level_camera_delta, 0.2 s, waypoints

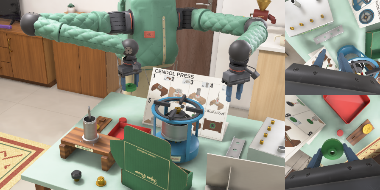R -54 796 1655, 0 100 1, -83 1 -56, 64. L 392 691 1339, 0 100 0, -89 0 -46, 42. Base. Camera 992, 1 45 89, 100 -1 0

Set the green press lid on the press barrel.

R452466403500506501490 L500500501499500501500 B500500501
